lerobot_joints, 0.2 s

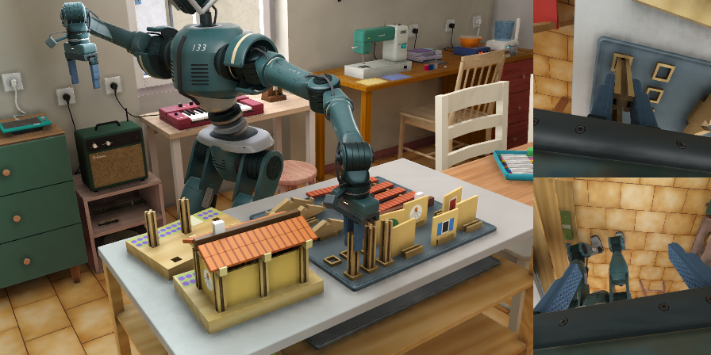R joints 129 57 -103 120 -62 97 -118, 350 -225 355, 0 0 -100, 0 -100 0, 110. L joints 64 78 -81 35 -80 77 -61, 321 747 96, 0 0 -100, -29 -96 0, 19. Torso joints 408. Base. Camera 1275 1344 718, -69 -62 -38, -65 76 -4
{"right_j1.pos": 129.2, "right_j2.pos": 57.1, "right_j3.pos": -103.0, "right_j4.pos": 119.8, "right_j5.pos": -61.8, "right_j6.pos": 97.2, "right_j7.pos": -117.9, "right_grip.pos": 100, "left_j1.pos": 64.4, "left_j2.pos": 78.2, "left_j3.pos": -80.9, "left_j4.pos": 35.4, "left_j5.pos": -79.7, "left_j6.pos": 76.6, "left_j7.pos": -61.3, "left_grip.pos": 18, "t1.pos": 407.8, "forward.pos": 0.0, "left.pos": 0.0, "turn_left.pos": 0.0}

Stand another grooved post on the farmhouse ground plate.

{"right_j1.pos": 129.2, "right_j2.pos": 57.1, "right_j3.pos": -103.0, "right_j4.pos": 119.8, "right_j5.pos": -61.8, "right_j6.pos": 97.2, "right_j7.pos": -117.9, "right_grip.pos": 100, "left_j1.pos": 66.9, "left_j2.pos": 80.1, "left_j3.pos": -80.3, "left_j4.pos": 38.3, "left_j5.pos": -82.0, "left_j6.pos": 78.9, "left_j7.pos": -59.7, "left_grip.pos": 0, "t1.pos": 407.8, "forward.pos": -0.1, "left.pos": 0.0, "turn_left.pos": 0.0}
